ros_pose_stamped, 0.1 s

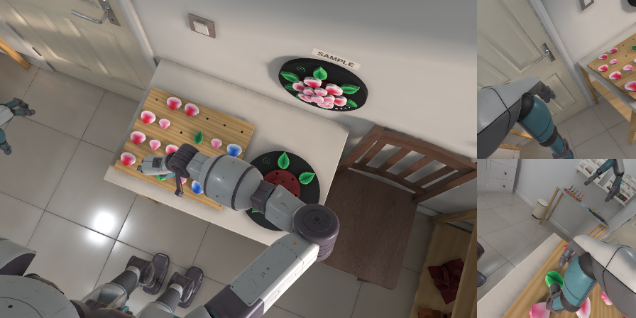R 438 88 44, 1 1 -100, -17 99 0, 26, tips 24 26 134, 25 90 136, 9 54 93. L 379 521 235, 1 0 -100, -100 0 -1, 119, tips 22 14 152, 30 -130 154, 6 -130 154. Base. Camera 288 -267 1412, 21 8 -97, 36 -93 0
right_pose: {position: {x: 0.4376, y: 0.0879, z: 0.0436}, orientation: {x: -0.083, y: 0.997, z: 0.002, w: 0.003}}
right_gripper: {position: 0.0257}
right_thumb: {thumb_x: 0.0241, thumb_y: 0.0262, thumb_z: 0.1336}
right_index: {index_x: 0.0247, index_y: 0.0904, index_z: 0.1355}
right_middle: {middle_x: 0.0086, middle_y: 0.0541, middle_z: 0.0931}
left_pose: {position: {x: 0.3791, y: 0.5212, z: 0.2354}, orientation: {x: -0.707, y: 0.707, z: -0.001, w: 0.004}}
left_gripper: {position: 0.1190}
left_thumb: {thumb_x: 0.0215, thumb_y: 0.0136, thumb_z: 0.1519}
left_index: {index_x: 0.0299, index_y: -0.1296, index_z: 0.1536}
left_middle: {middle_x: 0.0058, middle_y: -0.1301, middle_z: 0.1545}
base: {forward: 0.0000, left: 0.0000, turn_left: 0.000}

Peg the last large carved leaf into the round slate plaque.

right_pose: {position: {x: 0.4376, y: 0.0879, z: 0.0386}, orientation: {x: -0.079, y: 0.997, z: 0.002, w: 0.003}}
right_gripper: {position: 0.0262}
right_thumb: {thumb_x: 0.0242, thumb_y: 0.0263, thumb_z: 0.1336}
right_index: {index_x: 0.0247, index_y: 0.0903, index_z: 0.1357}
right_middle: {middle_x: 0.0086, middle_y: 0.0541, middle_z: 0.0932}
left_pose: {position: {x: 0.3792, y: 0.5212, z: 0.2353}, orientation: {x: -0.707, y: 0.707, z: -0.001, w: 0.004}}
